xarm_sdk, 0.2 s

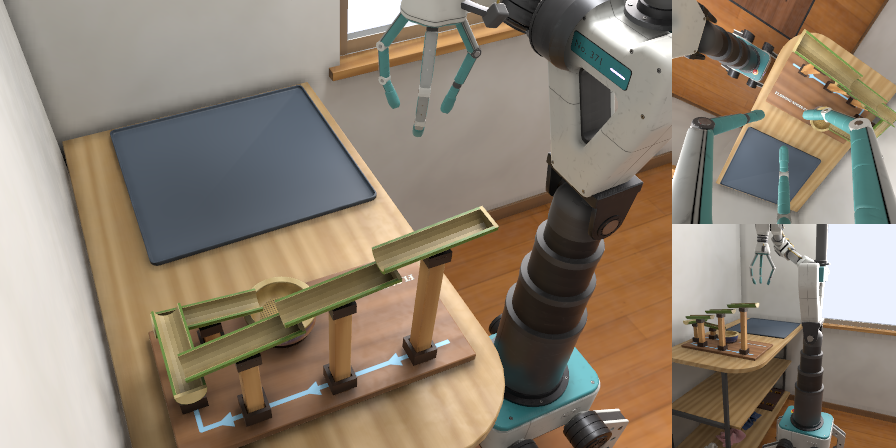R 321 -57 1176, 3 0 -100, 100 -2 3, 67, tips 0 -41 200, 34 20 200, -34 20 200. Base. Camera 731 590 1726, -28 -64 -71, -92 40 0
arm.set_servo_cartesian([320.8, -57.2, 1175.7, 178.1, -0.2, 88.7])
arm.set_gripper_position(326)
arm.move_thumb(0.0, -40.5, 200.0)
arm.move_index(34.3, 19.8, 199.7)
arm.move_middle(-34.3, 19.6, 199.8)
base.move(0.0, 0.0, 0.0)

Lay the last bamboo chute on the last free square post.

finish()
